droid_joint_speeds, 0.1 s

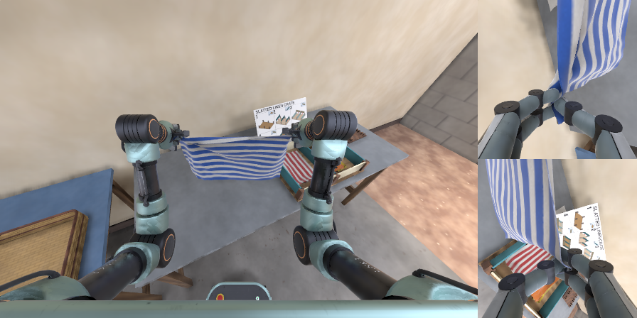R joints 28 -5 121 -2 -105 -2, 601 -209 417, 69 5 -72, 72 0 69, 0, tips 0 1 142, 12 3 147, -12 -2 146. L joints 27 -1 121 -1 -103 0, 600 236 409, 70 0 -72, -72 0 -70, 0, tips 0 5 143, 12 -6 144, -12 -6 145. Torso joints 831. Base. Head 0 48. Camera 131 0 811, 67 0 -74, 0 -100 0

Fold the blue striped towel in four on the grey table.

[-0.01, -0.17, 0.07, -0.18, -0.03, -0.11, 1.00, 0.000, 0.000, 0.000, 0.000, 0.000, 0.000, 0.000, 0.000, 0.000, -0.04, 0.16, 0.07, 0.17, -0.02, 0.10, 1.00, 0.000, 0.000, 0.000, 0.000, 0.000, 0.000, 0.000, 0.000, 0.000, 0.000, -0.043, 0.127, -0.16, 0.00, 0.00]
